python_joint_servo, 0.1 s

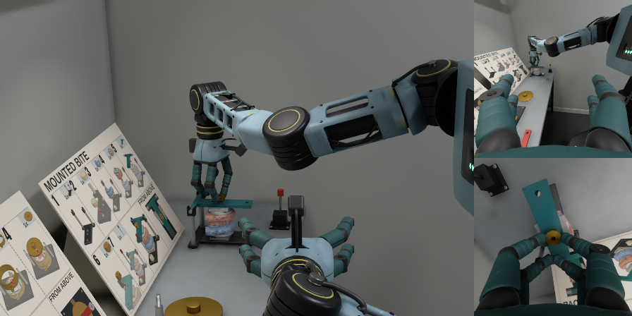R joints 68 20 78 63 -62 -97 -124, 389 -648 113, 0 0 -100, 70 71 0, 18, tips 18 -16 130, 19 18 130, -19 6 127, -19 -6 127. L joints 38 23 -22 86 -60 92 -156, 450 42 298, -34 -94 -7, -94 34 0, 112, tips 19 66 131, 19 -66 131, -19 -66 131, -19 66 131. Torso joints 750. Base. Camera 754 843 679, -26 -92 -30, -96 28 -3
right.servo_j([1.186, 0.348, 1.360, 1.098, -1.083, -1.694, -2.172])
right.gripper.move(0.018)
right.move_thumb(0.018, -0.016, 0.130)
right.move_index(0.019, 0.018, 0.130)
right.move_middle(-0.019, 0.006, 0.127)
right.move_ring(-0.019, -0.006, 0.127)
left.servo_j([0.661, 0.400, -0.379, 1.507, -1.039, 1.598, -2.721])
left.gripper.move(0.112)
left.move_thumb(0.019, 0.066, 0.131)
left.move_index(0.019, -0.066, 0.131)
left.move_middle(-0.019, -0.066, 0.131)
left.move_ring(-0.019, 0.066, 0.131)
torso.move(0.750)
base.move(0.000, 0.000, 0.000)

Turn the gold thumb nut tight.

right.servo_j([1.231, 0.354, 1.429, 1.106, -1.163, -1.650, -1.587])
right.gripper.move(0.003)
right.move_thumb(0.019, -0.004, 0.126)
right.move_index(0.019, -0.001, 0.123)
right.move_middle(-0.019, -0.001, 0.124)
right.move_ring(-0.019, 0.001, 0.124)
left.servo_j([0.663, 0.399, -0.379, 1.507, -1.040, 1.598, -2.720])
